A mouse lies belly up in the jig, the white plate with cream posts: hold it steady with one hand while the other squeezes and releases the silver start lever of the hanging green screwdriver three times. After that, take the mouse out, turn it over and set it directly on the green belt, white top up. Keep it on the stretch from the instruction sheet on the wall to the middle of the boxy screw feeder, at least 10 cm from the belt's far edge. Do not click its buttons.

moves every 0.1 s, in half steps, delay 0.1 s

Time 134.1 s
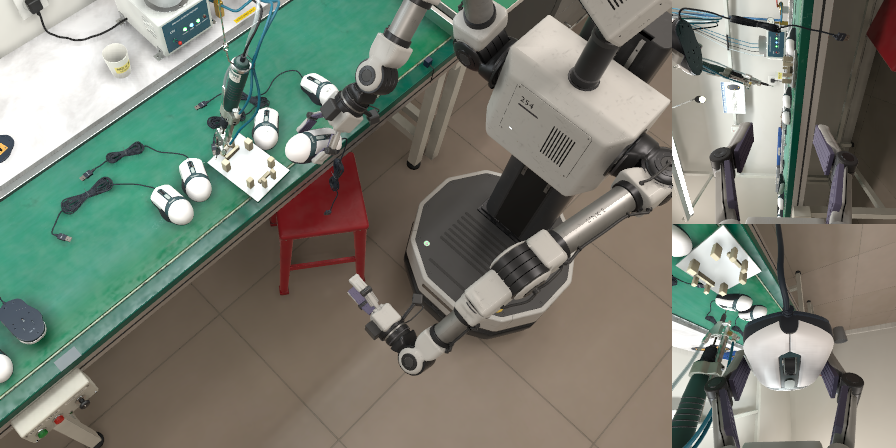C563 R498810451439575476536499407072e569716510 L526870391436501577502600500066e608814380

R447504604506552496500
R437508609503548497500
R428516610501540498500
R421528605500530500500
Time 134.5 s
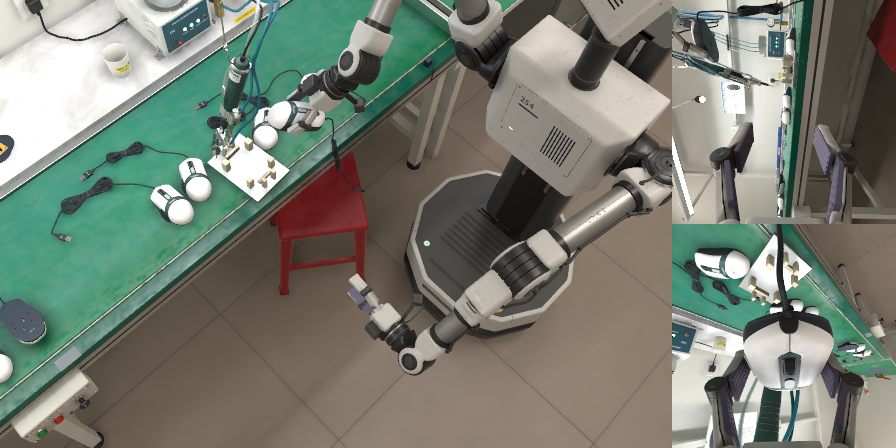C563 R487811473438578500501501400072e557721525 L526870391436501577501600500066e608814380

R420544592499522502500
R419562581499516502500
R418576566
R418584555
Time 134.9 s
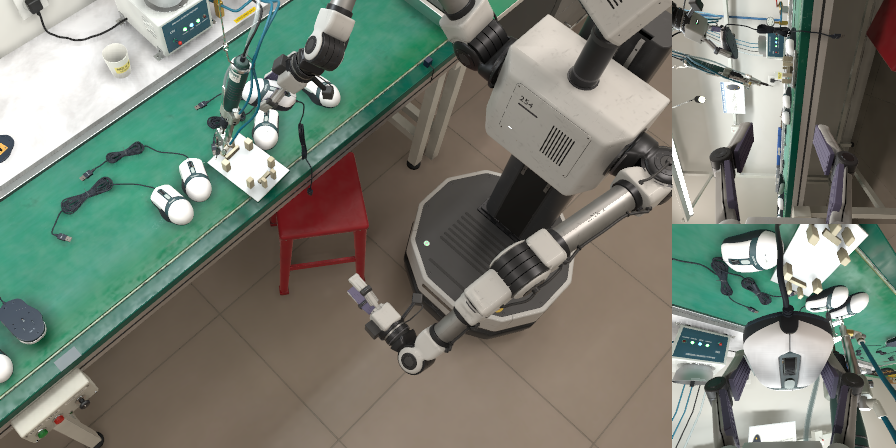C563 R471821493440579510484500401072e538738547 L526870391436501577502600500066e608814380

R416588544502500507500
R413592534503496510500
R411592523504490512500
R407588515507486515500
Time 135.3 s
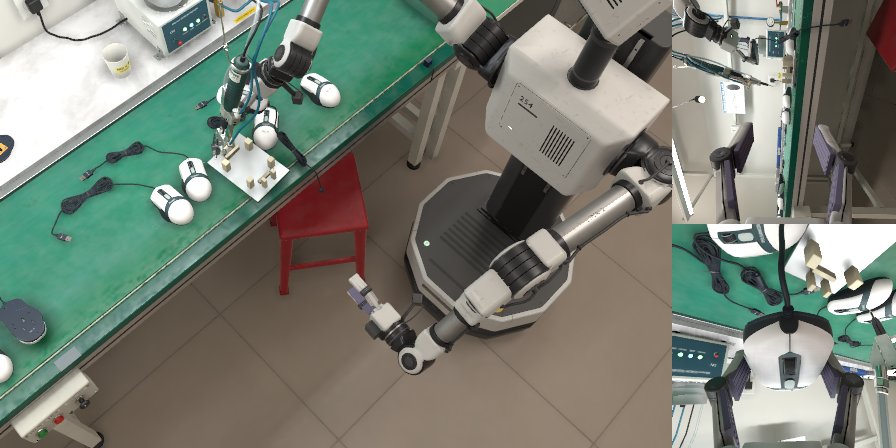C563 R453840502438578511484501401072e525756552 L526870391436501577502600500066e608814379

R402586505509482516500
R400580495511478517500
R393572489511472517500
R391564484510466514500
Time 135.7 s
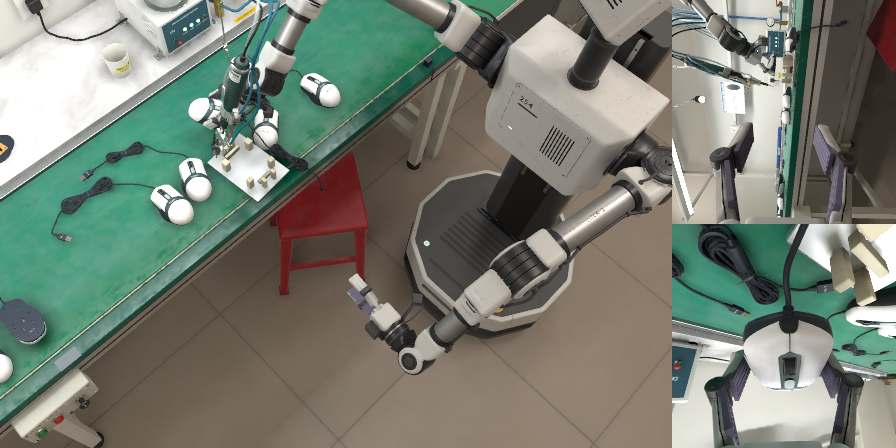C563 R432858504430571509494506400072e515766538 L526870391436501577502600500066e608814380

R406548485504462508500
R423532489499460504500
R449516494496464501500
R467510497494468498500
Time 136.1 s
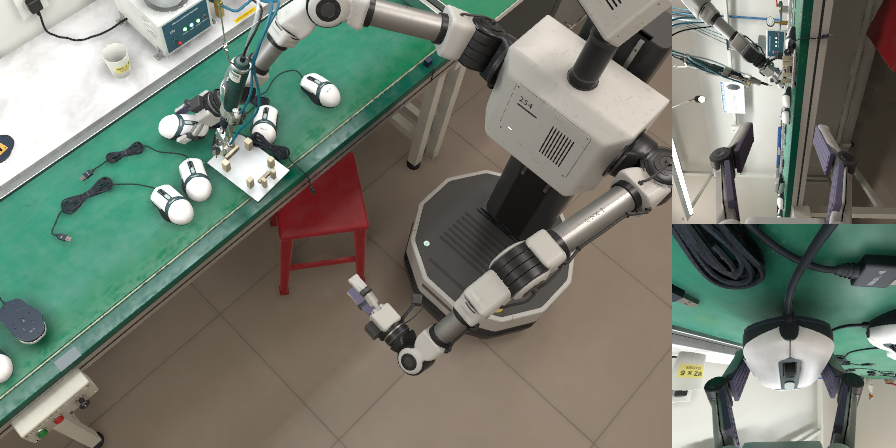C563 R412870500426567493518510402072e508780525 L526870391436501577502600500066e608813380

R479504499493472495500
R485504499494472494500
R490504503495468492500
R500504506498464489500
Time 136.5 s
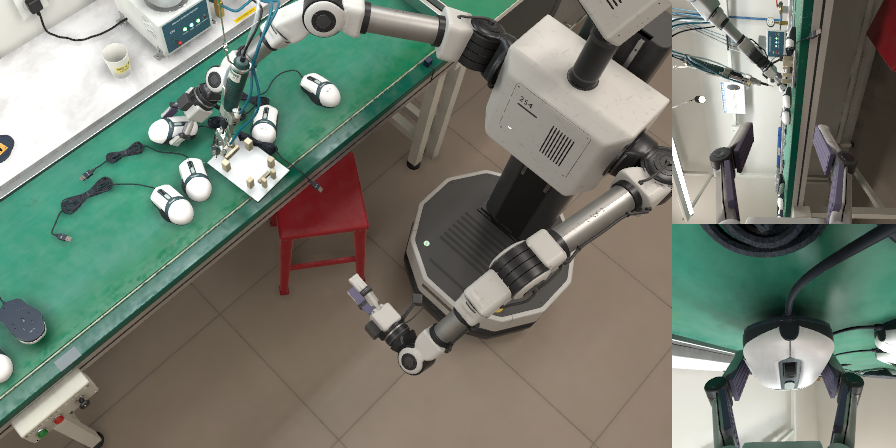C563 R406872500432569475538504407072e506788526 L526870391436501577502600500066e608813379

R516502510503458486500
R530500511508456484500
R532498512509466486500
R526496511507478492500
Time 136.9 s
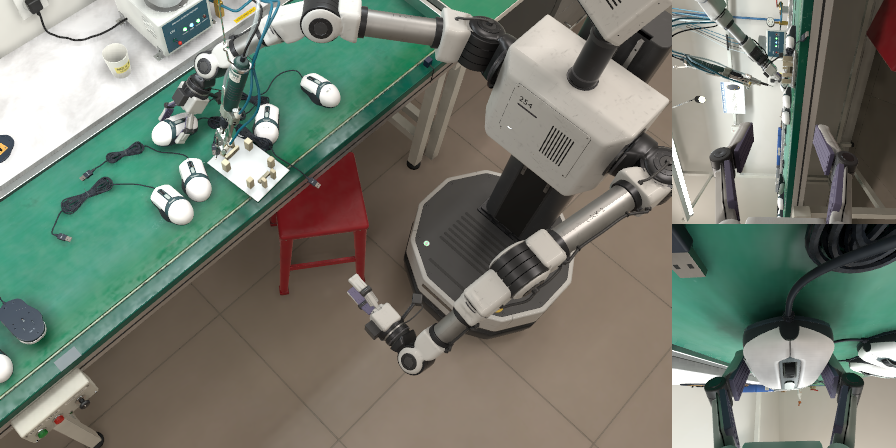C563 R408874501449576459562500422072e506794528 L526870391436501577502600500066e608814379

R517496506
R509496503501496498500
hold
hold
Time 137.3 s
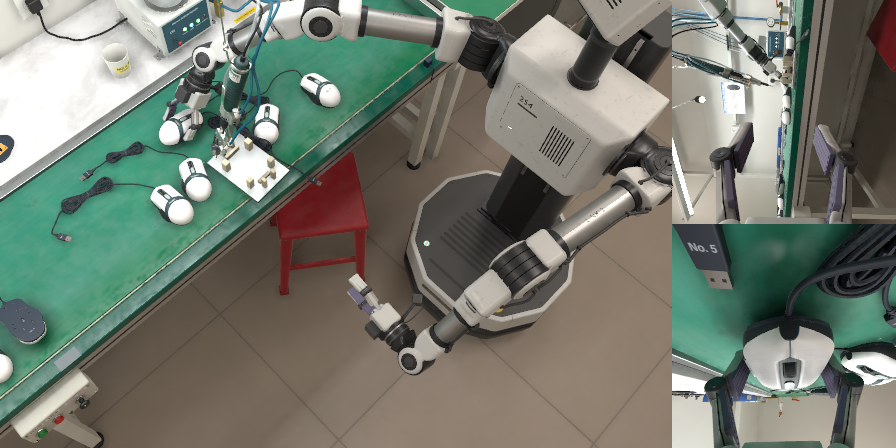C563 R411874503456579457570500429072e506794529 L526870391436501577502600500066e608814379

hold
hold
R505494498
R503492497
